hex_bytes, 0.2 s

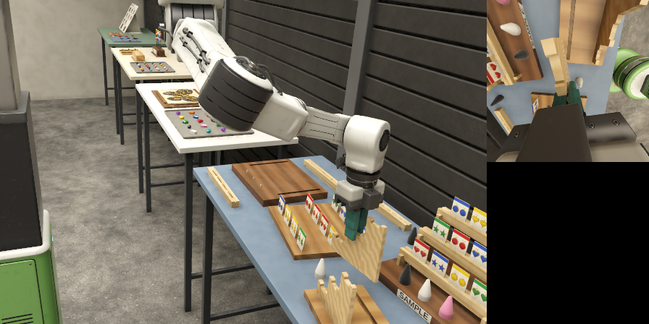R 272 525 893, 1 100 -1, -88 0 -47, 8. Base. Camera 671, 2 38 92, 100 -5 0

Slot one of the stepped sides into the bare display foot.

5C27627A4809803695FFF800800800
